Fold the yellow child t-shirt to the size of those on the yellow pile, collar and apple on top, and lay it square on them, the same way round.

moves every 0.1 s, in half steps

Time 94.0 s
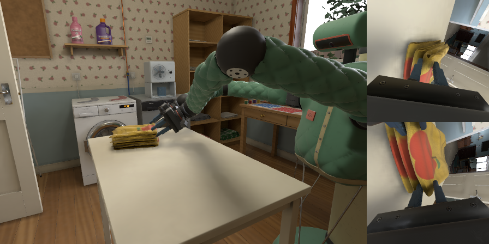C513 R459572518421553470448415488028e579531635 L466572489416553490448415488027e538491382

R518496503 L518496501e498502514
R522494503 L522494502
R526492504 L524492504
R526492504 L526492504
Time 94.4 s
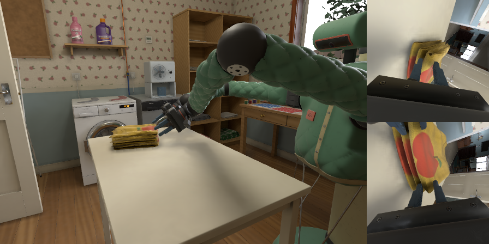C513 R463571519421553470448415488028e582532637 L470571490416553490448415488027e539489383

R526494502 L526494504
R526492504500500498500 L526492504
R526488504 L524488504500498498500
R526484504501500496500 L528486504501500496500
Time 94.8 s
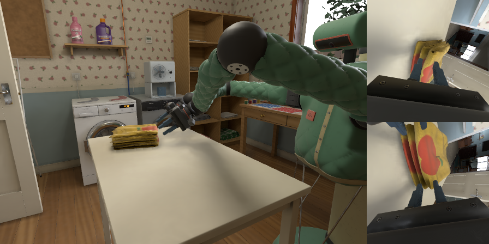C513 R468570521421553470448416488028e586532639 L475570491416553489448415488027e539488383

R526484502501500494500 L528484504501500496500
R528484502501500494500 L528484504501500494500e501496506
R528484504501500496500 L526484504501500494500e501496506
R518488503 L518488501e499502506
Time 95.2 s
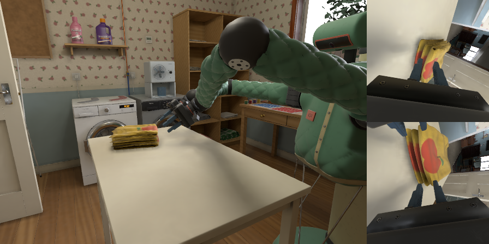C513 R473568522423556470445418488028e589530641 L480568492418556490445418488027e540486383

R506494499500498498500 L508494499
hold
hold
R504486501503502496540e494488497 L505486497501500496540
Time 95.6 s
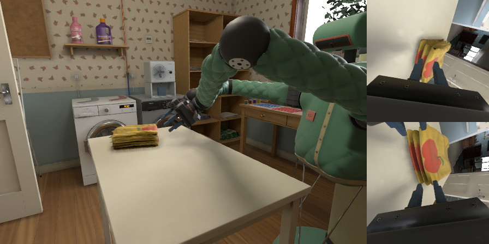C513 R474567522424557469444418487028e589530641 L481567493418557490444418488027e540485383

R506474503503502492540e494480497 L507474493503500492540
R508464503504502488540 L510464489504498488540
R507462505505500485540 L512462488503498484540
R507458509507502483540 L512458490503500482540
